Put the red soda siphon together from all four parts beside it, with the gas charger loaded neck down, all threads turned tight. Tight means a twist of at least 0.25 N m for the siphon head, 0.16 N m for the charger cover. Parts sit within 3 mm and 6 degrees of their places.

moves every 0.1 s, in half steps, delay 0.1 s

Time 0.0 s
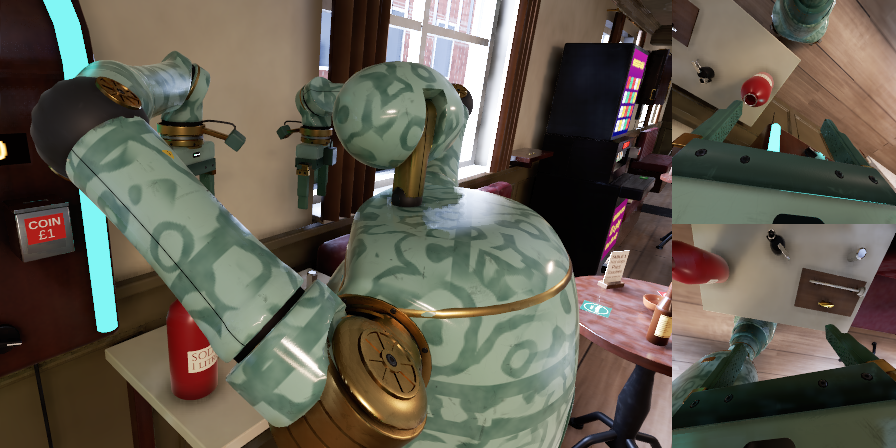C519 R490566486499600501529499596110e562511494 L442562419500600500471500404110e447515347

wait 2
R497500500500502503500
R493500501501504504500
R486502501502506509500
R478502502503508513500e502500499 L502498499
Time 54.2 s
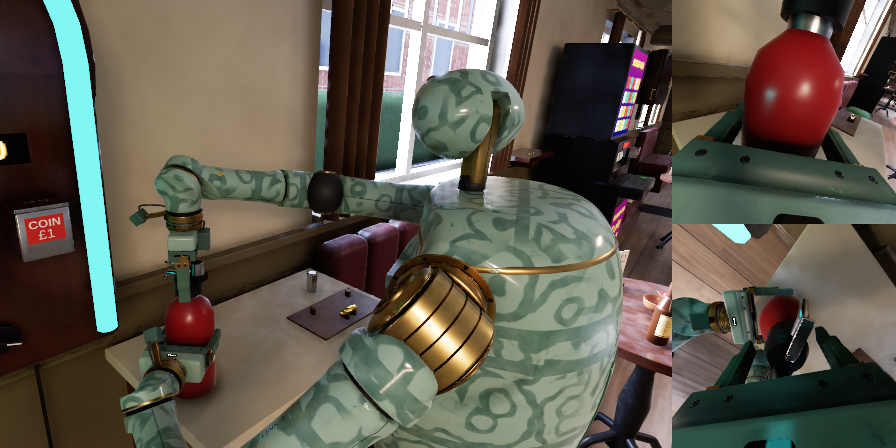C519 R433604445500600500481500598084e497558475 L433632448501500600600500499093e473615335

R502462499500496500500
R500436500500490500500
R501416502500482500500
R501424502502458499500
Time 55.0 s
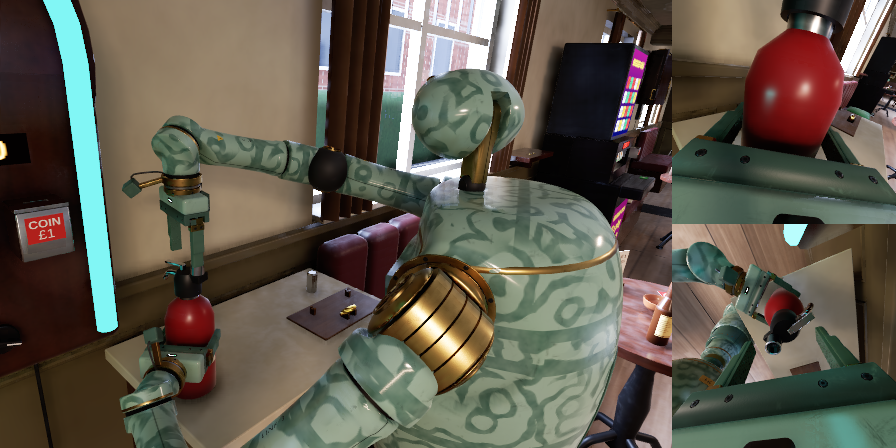C519 R433586444500600500426500567084e498545471 L433632448501500600600500499093e473615335

R500498500500380497500
R500498500500380500500
R501496502500380500500
R501496502500380497500
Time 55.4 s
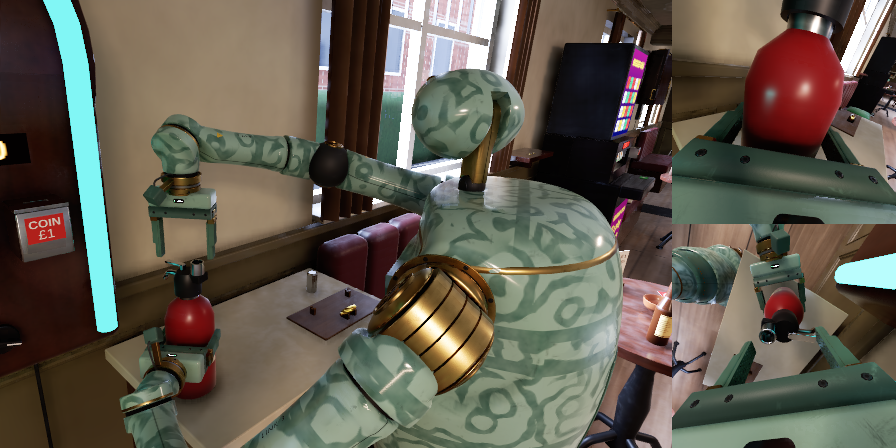C519 R433586444500600500403500476084e498542471 L433632448501500600600500499093e473615335

R500496500500382497500e502496496
R502496499500382497500
R500498500500382497500
R500498500499382498500
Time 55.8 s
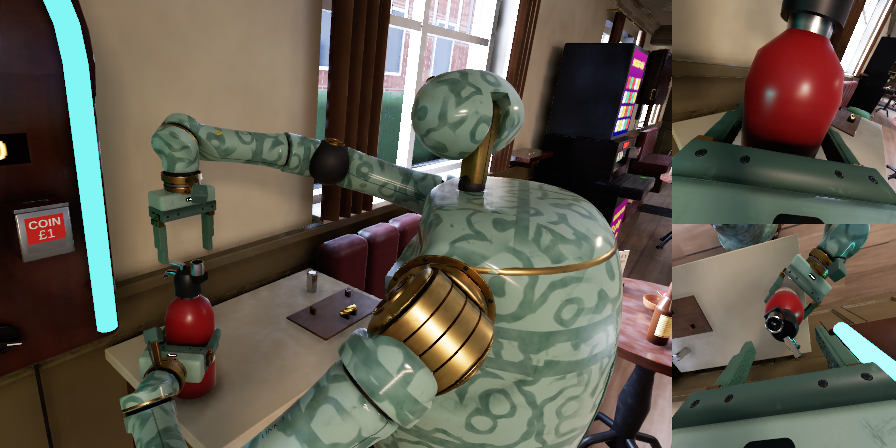C519 R433585445501600500453501412084e499541470 L433632448501500600600500499093e473615335

R502498499499380498500
R503498500500382500500
R501500502502380499500
R500502500500382497500
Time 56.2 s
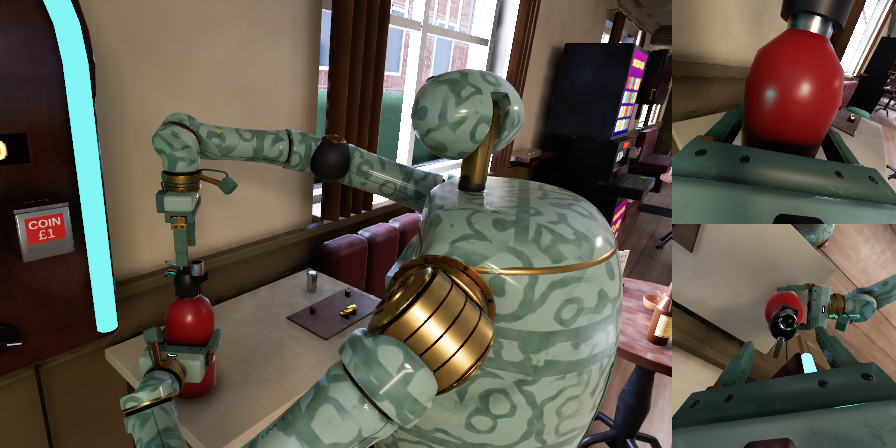C519 R433585445500600500537500407084e499539471 L433632448501500600600500499093e473615335

R500504500500382497500
R500504500499382498500
R501502502500380497500
R502502499500382497500
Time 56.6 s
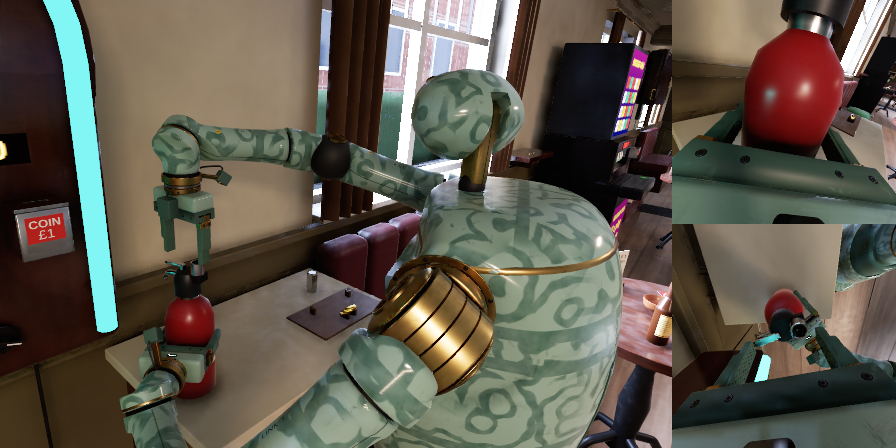C519 R433586445500600500594500466084e499538470 L433632448501500600600500499093e473615335

R502502499500382497500
R502510499499382498500e498506507
R501524502499382498500e496514511
R501546502500388497500e497526515
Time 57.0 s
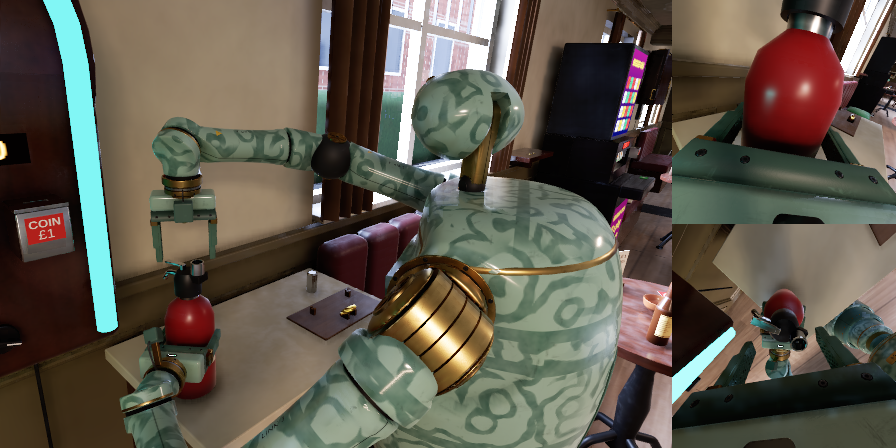C519 R433588444500600500592500539084e499538471 L433632448501500600600500499093e473615335

R500570500500394497500e497534515
R502572499499414498500e494536515
R502558499499438498500
R500532500500464500460
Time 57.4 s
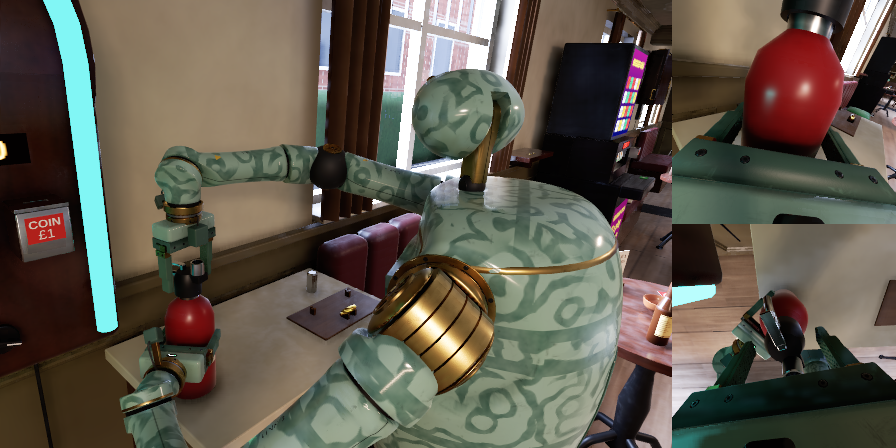C519 R433601444500600500546500589084e498545473 L433632448501500600600500499093e473615335

R500512500500486500460
R503502500500498500460
R502498499500500500488
hold
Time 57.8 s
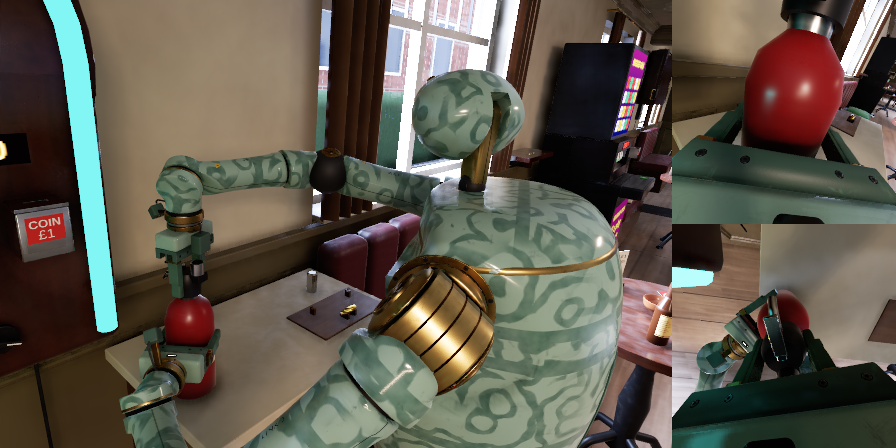C519 R433604445500600500536500593052e498547474 L433632448501500600600500499093e473615335

hold
R502500499
hold
hold
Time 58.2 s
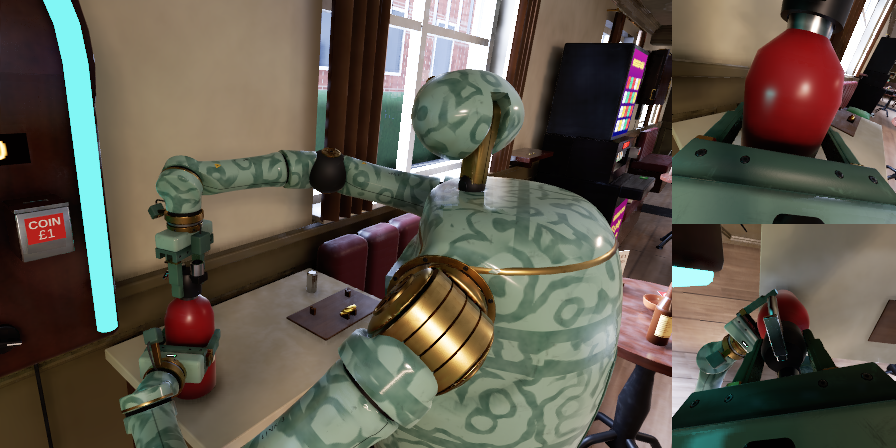C519 R433604445500600500536500593052e498547474 L433632448501500600600500499093e473615335

R502500499500528500500
R502500499501558502500
R502500499501588502500
R500500500500608503500
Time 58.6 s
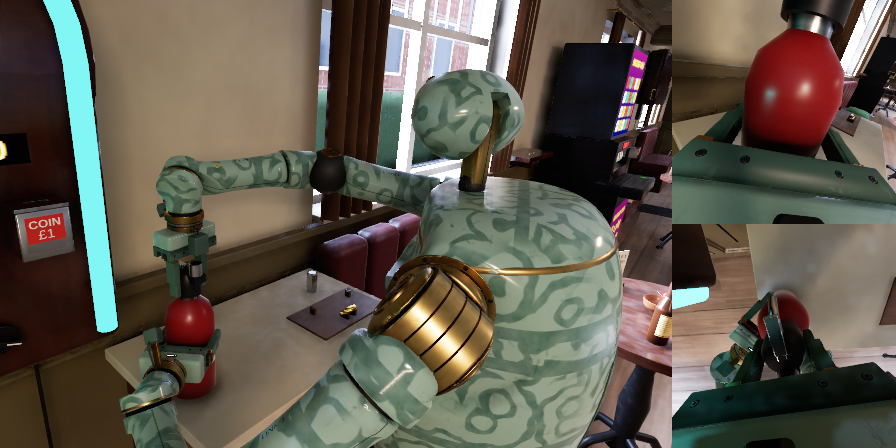C519 R433604444500600500567500574052e498547474 L433632448501500600600500499093e473615335

R500500500500618503500
R500500500500622503500
R499500498501620502500
R500500500502620503500
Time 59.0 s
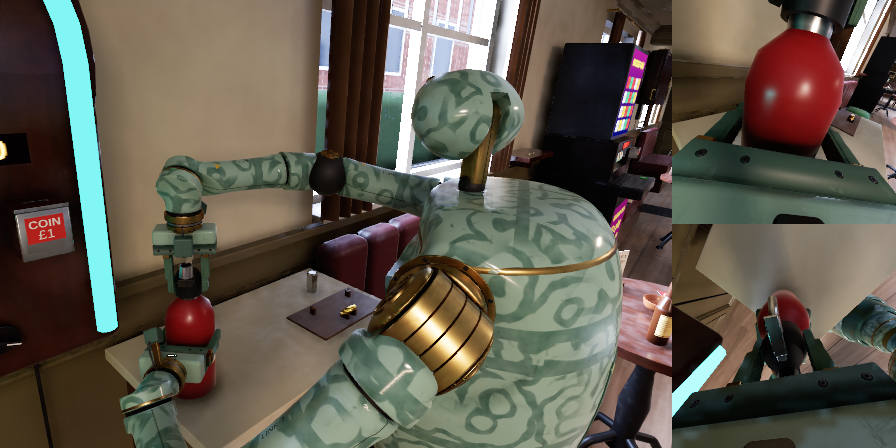C519 R433604445501600500600499509052e498548475 L433632448502500600600500498093e473615335

R500498500502620503500
R500498500501618504500e501510507
R500498500502620503500
R500498500502620503500
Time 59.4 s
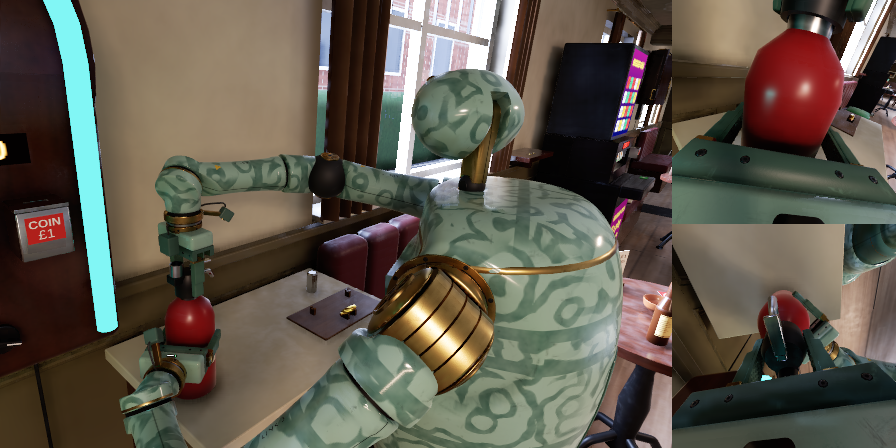C519 R433604444501600499572499430052e498550475 L434632448502500600600500498093e473615335

R500498500502622503500
R500498500502618503500
R500498500502620503500
R500498500504620502500
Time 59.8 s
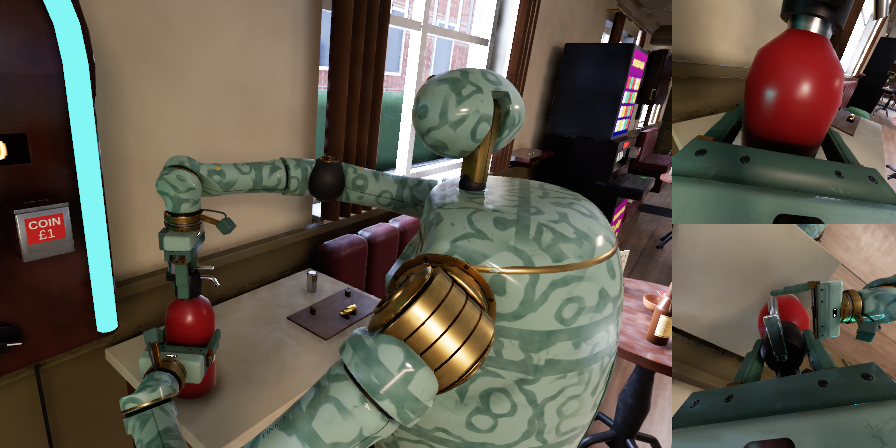C519 R433604445500600499482499402052e498552475 L433632448502500600600500498093e473615335

R502498499504620502500e499514498
R502498499504620502500
R502498499501620502500
R502498499501620502500
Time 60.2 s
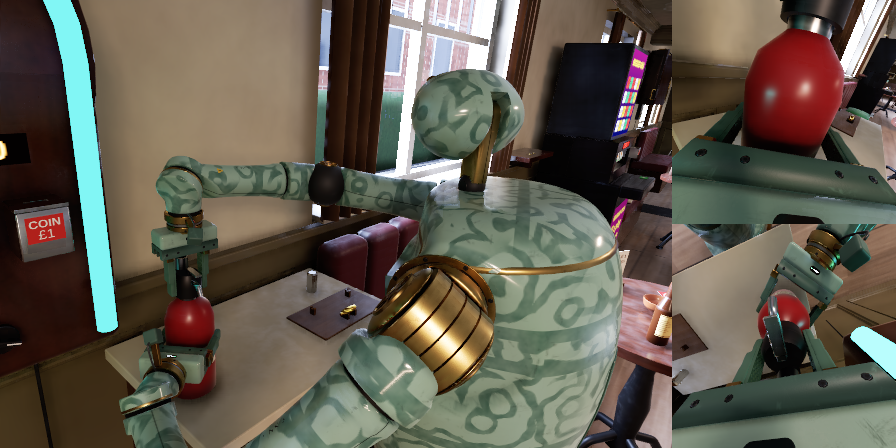C519 R432604445500600500420500440052e497554476 L433632448502499600600500498093e473615335

R502498499501620502500
R502498499501616502500
R502498499500596500500
R502498499500576500500
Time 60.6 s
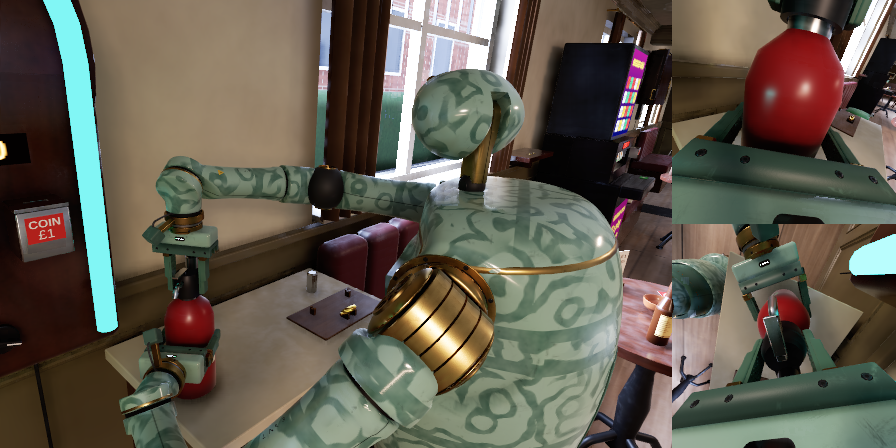C519 R433604445500600500404500527052e497556475 L433632448501499600600500499092e473615335

R500498497500560500500
R500498497501554502500
R500498497500548500500
R502498499498542501500
